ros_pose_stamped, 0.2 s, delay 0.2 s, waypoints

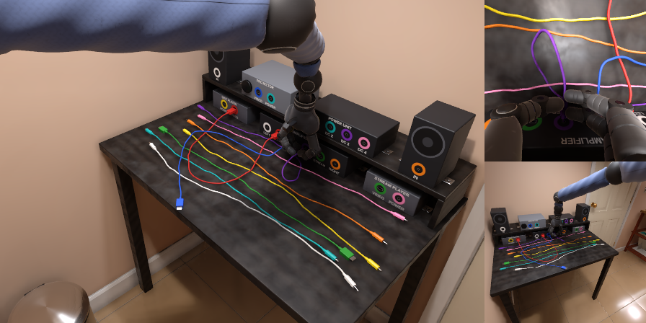R 597 -953 35, 9 0 -100, 80 59 7, 1, tips 0 -14 159, 15 7 160, -15 11 160. Base. Camera -411 -650 775, 80 -10 -60, -12 -99 1
pose: {position: {x: 0.5968, y: -0.9531, z: 0.0352}, orientation: {x: 0.451, y: 0.892, z: 0.018, w: 0.041}}
gripper: {position: 0.0005}
thumb: {thumb_x: 0.0000, thumb_y: -0.0137, thumb_z: 0.1585}
index: {index_x: 0.0152, index_y: 0.0074, index_z: 0.1599}
middle: {middle_x: -0.0152, middle_y: 0.0112, middle_z: 0.1601}
base: {forward: 0.0000, left: 0.0000, turn_left: 0.000}

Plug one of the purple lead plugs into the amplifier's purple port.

pose: {position: {x: 0.5990, y: -0.9553, z: 0.0304}, orientation: {x: 0.451, y: 0.891, z: 0.017, w: 0.041}}
gripper: {position: 0.0000}
thumb: {thumb_x: 0.0000, thumb_y: 0.0093, thumb_z: 0.1414}
index: {index_x: 0.0152, index_y: -0.0125, index_z: 0.1468}
middle: {middle_x: -0.0152, middle_y: -0.0087, middle_z: 0.1471}
